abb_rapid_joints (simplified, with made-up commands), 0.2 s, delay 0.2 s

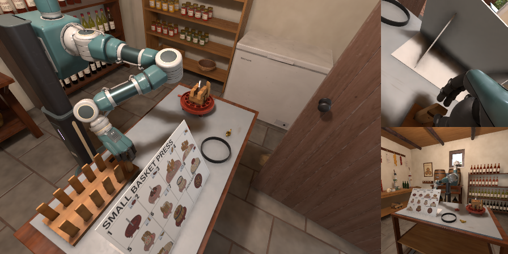R joints 93 78 104 130 -48 -96 -122, -152 -474 941, 0 0 -100, 1 -100 0, 19, tips 15 30 125, 24 64 126, 7 64 126, -10 41 66, -21 39 60. Torso joints 715. Base. Camera -419 -841 1549, 64 27 -72, 46 -88 8
MoveAbsJ [92.6,77.8,104.2,130.5,-47.6,-96.4,-121.7], v10, fine, tool0;
g_MoveTo 19.2;
Set_thumb [14.9,29.6,124.7];
Set_index [24.0,64.1,125.6];
Set_middle [6.7,63.6,125.8];
Set_ring [-9.8,40.5,66.2];
Set_little [-20.9,38.9,59.5];
Set_torso [715.1];
Set_base [0.0,0.0,0.0];

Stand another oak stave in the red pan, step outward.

MoveAbsJ [93.3,78.3,105.1,130.2,-46.9,-95.5,-122.7], v20, fine, tool0;
g_MoveTo 0.0;
Set_thumb [14.9,37.4,124.7];
Set_index [24.0,55.2,125.7];
Set_middle [6.7,54.7,125.8];
Set_ring [-9.8,40.6,66.4];
Set_little [-20.6,38.9,59.5];
Set_base [0.1,0.0,0.0];
